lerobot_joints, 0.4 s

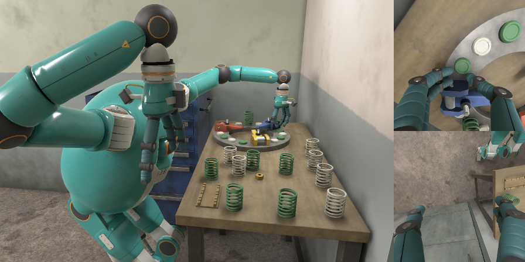R joints 109 120 -44 113 124 -115 -58, 328 -418 1069, 0 0 -100, 0 100 0, 126, tips 0 -75 146, 12 74 147, -12 74 147. L joints 105 97 -81 71 -76 86 -130, 518 566 863, 0 0 -100, -61 -79 0, 23, tips 0 21 145, 12 -20 146, -12 -19 146. Torso joints 352. Base. Camera 544 -878 1287, -29 90 -31, 95 30 -2
{"right_j1.pos": 109.0, "right_j2.pos": 120.0, "right_j3.pos": -44.0, "right_j4.pos": 113.1, "right_j5.pos": 124.0, "right_j6.pos": -115.3, "right_j7.pos": -57.6, "right_grip.pos": 100, "right_thumb_x.pos": 0.0, "right_thumb_y.pos": -74.9, "right_thumb_z.pos": 145.6, "right_index_x.pos": 11.5, "right_index_y.pos": 73.6, "right_index_z.pos": 146.7, "right_middle_x.pos": -11.5, "right_middle_y.pos": 73.6, "right_middle_z.pos": 146.7, "left_j1.pos": 105.4, "left_j2.pos": 97.2, "left_j3.pos": -81.3, "left_j4.pos": 70.8, "left_j5.pos": -75.9, "left_j6.pos": 86.0, "left_j7.pos": -129.9, "left_grip.pos": 19, "left_thumb_x.pos": 0.0, "left_thumb_y.pos": 21.0, "left_thumb_z.pos": 145.0, "left_index_x.pos": 11.5, "left_index_y.pos": -19.6, "left_index_z.pos": 146.3, "left_middle_x.pos": -11.5, "left_middle_y.pos": -19.4, "left_middle_z.pos": 146.3, "t1.pos": 351.5, "forward.pos": 0.0, "left.pos": 0.0, "turn_left.pos": 0.0}

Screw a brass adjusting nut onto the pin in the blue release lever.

{"right_j1.pos": 109.0, "right_j2.pos": 119.9, "right_j3.pos": -43.9, "right_j4.pos": 113.1, "right_j5.pos": 124.0, "right_j6.pos": -115.3, "right_j7.pos": -57.6, "right_grip.pos": 100, "right_thumb_x.pos": 0.0, "right_thumb_y.pos": -74.9, "right_thumb_z.pos": 145.6, "right_index_x.pos": 11.5, "right_index_y.pos": 73.6, "right_index_z.pos": 146.8, "right_middle_x.pos": -11.5, "right_middle_y.pos": 73.6, "right_middle_z.pos": 146.8, "left_j1.pos": 113.1, "left_j2.pos": 95.2, "left_j3.pos": -84.3, "left_j4.pos": 68.4, "left_j5.pos": -76.3, "left_j6.pos": 90.7, "left_j7.pos": -111.4, "left_grip.pos": 28, "left_thumb_x.pos": 0.0, "left_thumb_y.pos": 27.1, "left_thumb_z.pos": 144.9, "left_index_x.pos": 11.5, "left_index_y.pos": -26.0, "left_index_z.pos": 146.3, "left_middle_x.pos": -11.5, "left_middle_y.pos": -25.8, "left_middle_z.pos": 146.3, "t1.pos": 351.4, "forward.pos": -0.2, "left.pos": 0.0, "turn_left.pos": 0.0}
